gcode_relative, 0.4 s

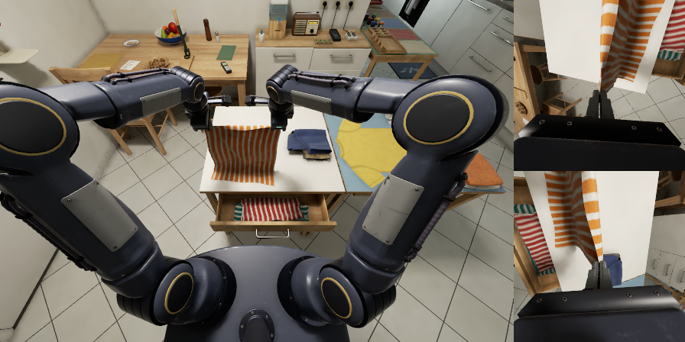R 556 -68 1103, 38 0 -93, 93 0 38, 1. L 557 172 1102, 38 0 -93, -93 0 -38, 2. Base. Head 0 56. Camera 44 0 1571, 56 0 -83, 0 -100 0

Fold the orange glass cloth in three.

T1 G91 G1 X37.7 Y-1.0 Z-34.9 A0.0 B0.7 C0.0 S0.0
T2 G91 G1 X39.3 Y0.0 Z-34.6 A0.0 B0.6 C0.0 S0.1
